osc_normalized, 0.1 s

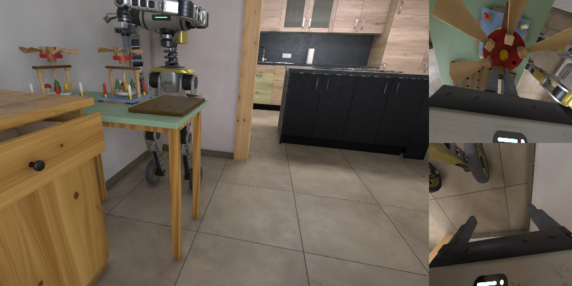R -143 -290 469, -7 5 -100, 6 -100 -5, 110. L 415 -52 1034, -1 1 -100, -100 1 1, 10. Base. Camera 1546 650 1032, -91 -19 -36, -22 97 4

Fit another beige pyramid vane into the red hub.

[0.000, 0.000, 0.000, 0.000, 0.000, 0.000, -1.00, 0.000, 0.000, 0.000, 0.000, 0.000, 0.000, 0.99, 0.000, 0.000, 0.000]
